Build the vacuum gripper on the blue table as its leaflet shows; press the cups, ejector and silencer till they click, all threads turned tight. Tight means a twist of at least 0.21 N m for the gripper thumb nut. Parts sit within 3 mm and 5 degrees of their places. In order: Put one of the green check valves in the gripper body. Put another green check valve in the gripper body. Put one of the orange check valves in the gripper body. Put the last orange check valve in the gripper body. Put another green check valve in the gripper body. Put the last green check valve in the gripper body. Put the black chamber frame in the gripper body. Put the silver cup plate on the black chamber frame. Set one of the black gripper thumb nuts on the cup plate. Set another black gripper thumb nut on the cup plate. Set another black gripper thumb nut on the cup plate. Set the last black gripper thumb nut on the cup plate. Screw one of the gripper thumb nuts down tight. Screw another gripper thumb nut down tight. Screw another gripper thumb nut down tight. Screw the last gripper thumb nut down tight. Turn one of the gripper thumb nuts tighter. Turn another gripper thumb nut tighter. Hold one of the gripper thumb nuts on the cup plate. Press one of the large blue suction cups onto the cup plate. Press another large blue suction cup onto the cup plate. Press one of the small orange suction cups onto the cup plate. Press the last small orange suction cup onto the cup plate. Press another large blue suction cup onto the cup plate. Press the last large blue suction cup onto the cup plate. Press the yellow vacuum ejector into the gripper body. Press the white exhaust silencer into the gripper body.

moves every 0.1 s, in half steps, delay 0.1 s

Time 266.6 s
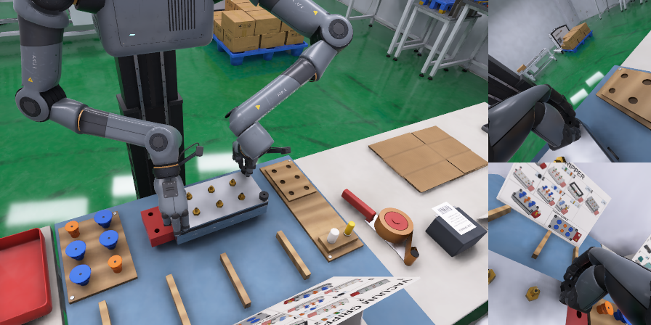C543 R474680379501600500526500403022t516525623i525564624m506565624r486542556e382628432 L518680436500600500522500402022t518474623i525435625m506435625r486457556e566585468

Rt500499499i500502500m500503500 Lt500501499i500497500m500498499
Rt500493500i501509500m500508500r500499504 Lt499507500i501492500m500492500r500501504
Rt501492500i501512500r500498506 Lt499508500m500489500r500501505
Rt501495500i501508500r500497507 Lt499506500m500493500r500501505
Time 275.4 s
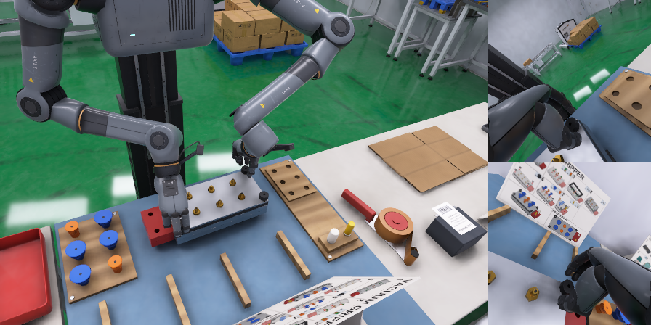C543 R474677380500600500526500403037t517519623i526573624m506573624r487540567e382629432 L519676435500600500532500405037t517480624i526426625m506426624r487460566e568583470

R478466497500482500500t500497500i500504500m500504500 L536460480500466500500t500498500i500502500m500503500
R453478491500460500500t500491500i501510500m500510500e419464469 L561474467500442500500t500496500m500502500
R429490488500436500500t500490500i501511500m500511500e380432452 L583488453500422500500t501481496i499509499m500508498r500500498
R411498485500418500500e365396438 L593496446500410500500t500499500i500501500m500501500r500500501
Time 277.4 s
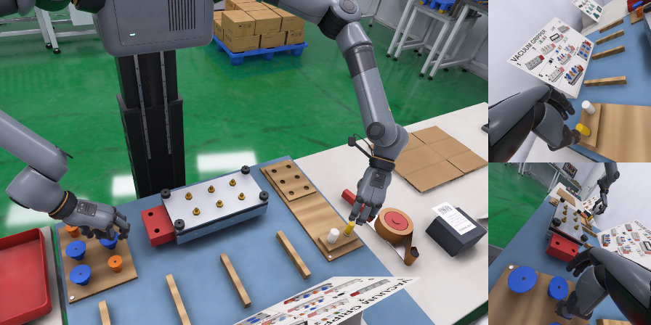C543 R428685372500600500599500513059t517509623i527585624m506585624r487540567e352569389 L596676392499600501526500597030t517476624i526430625m506430624r487460567e572578479

L507514496500492498500
hold
hold
hold
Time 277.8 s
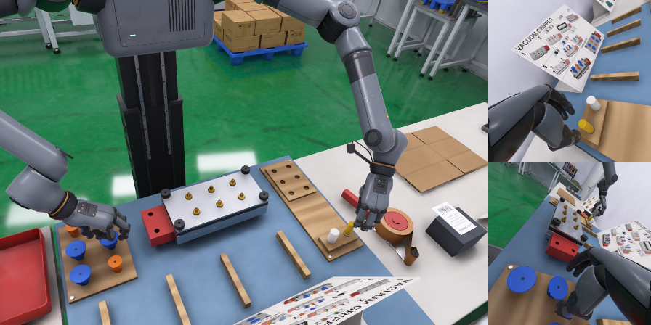C543 R428685372500600500599500513059t517509623i527585624m506585624r487540567e352569389 L597678392500600501522499598030t517476624i526430625m506430624r487460567e571578478

hold
hold
R501516504
R502534511
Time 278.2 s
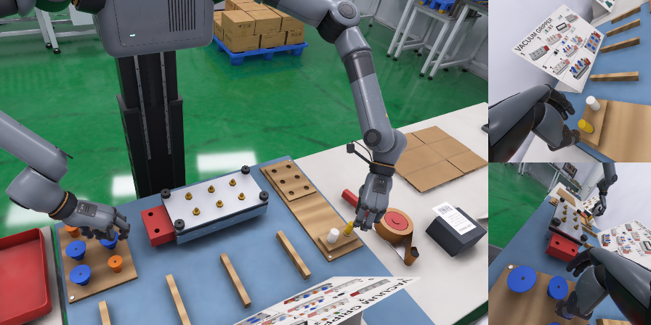C543 R428686372500600500599500513059t517509623i527585624m506585624r487540567e352570389 L597678392500600501522499598030t517476624i526430625m506430624r487460567e571578478

R499542512500502502500e514524493
R500538510t500505500i500496500m500497500
R499524504t500507500i499494500m500495500
R499510504
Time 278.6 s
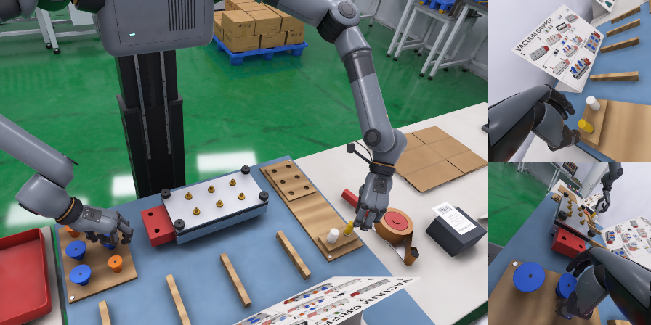C543 R428694374499600500599501512053t517513623i527582624m506583624r487540567e355575388 L597678392500600501522499598030t517476624i526430625m506430624r487460567e571578478

Rt500505500i499495500m500495500
R500500502i500495500m500495500
Rt500503500i500495500
Rt500503500i500496500m500496500
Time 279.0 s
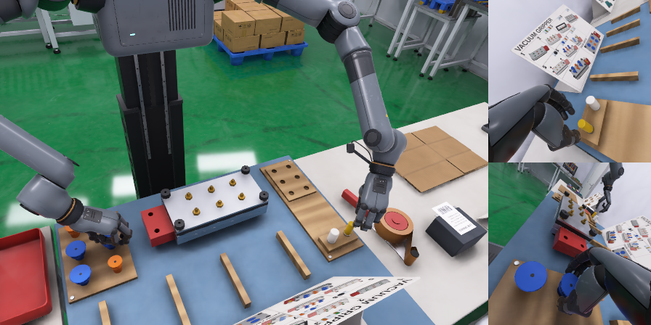C543 R428694374499600500599501512042t517517623i526576624m506577624r487540567e355575388 L597678392500600501522499598030t517476624i526430625m506430624r487460567e571578478

Ri500496500m500496500
Rt500503500i500496500m500496500
R500500500t500503500i500496500m500496500
Rt500503500i500496500m500496500
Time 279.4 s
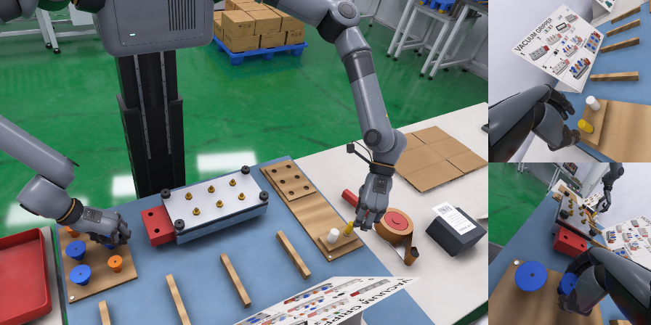C543 R428694374499600500599501512034t517520623i526571624m506572624r487540567e355575388 L597678392500600501522499597030t517476624i526430625m506430624r487460567e571578478

Rt500499500i500496500m500496500
Rt500507499m500497499
R500496500t502526493i499489497m500490496r500500498
R500482500t504542484i499482494m500483493r500500497
R500462500t505544481i498478492m500479491
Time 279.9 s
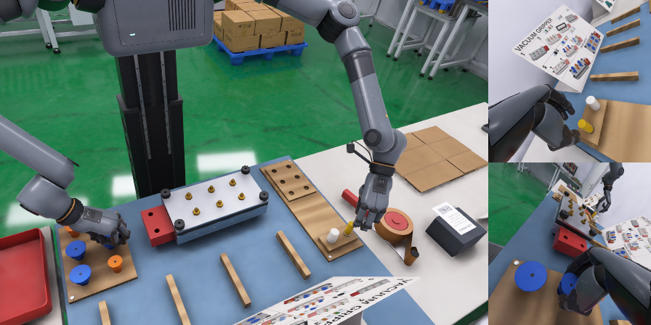C543 R428693374499600500599501512030t517523623i526569624m506570624r487540566e354574388 L597678392500600501522499598030t517476624i526430625m506430624r487460567e571578478

R504428501t506544480i498476491m500477490r500500497
R513402505m500476490r500500497
R541402518
R572418533r500500497
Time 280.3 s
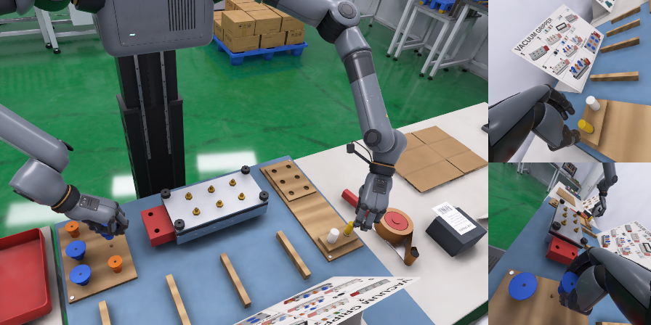C543 R430677375499600500599501512028t516525623i525569624m506570624r487540562e350563391 L597678392500600501522499597030t517476624i526430625m506430624r487460567e571578478

R601446542
R618470548
R624486549r500501497
R624494549
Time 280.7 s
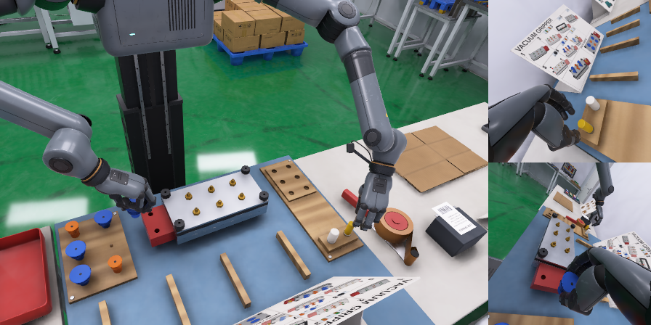C543 R453667384499600500599501512028t516525623i526569624m506570624r487540559e355577388 L597678392500600501522499598030t517476624i526430625m506430624r487460567e571578478

R624498549
R624498551e588592483
R624498551r500502499
R624498551
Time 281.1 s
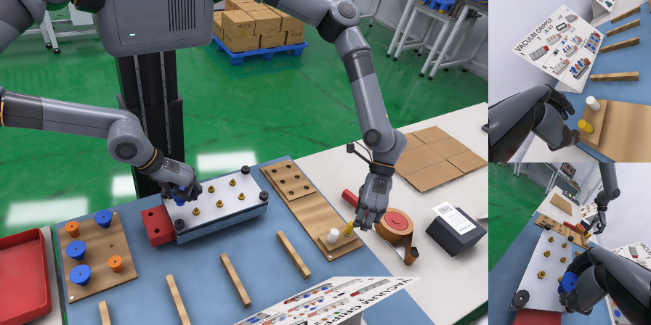C543 R480666395499600500599501512028t516525623i526569624m506570624r487541557e373597385 L597678392500600501522499598030t517476624i526430625m506430624r487460567e571578478

R624498551
R618500550
R601500542
R577502532
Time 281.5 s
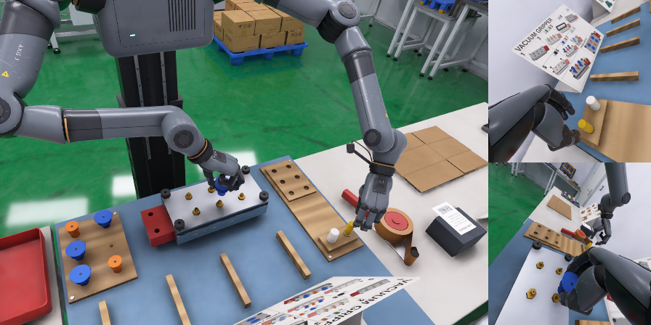C543 R506666405499600500599501512028t516525623i526569624m506570624r486543556e397608386 L597678392500600501522499598030t517476624i526430625m506430624r487460567e571578478

R544504521
R521504509
R506502501
R500502500
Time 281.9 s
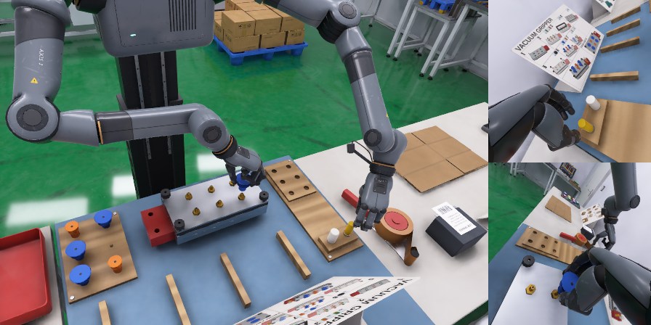C543 R515667409499600500599501512028t516525623i526569624m506570624r486543556e404610388 L597678392500600501522499598030t517476624i526430625m506430624r487460567e571578478

hold
hold
L500500500
hold
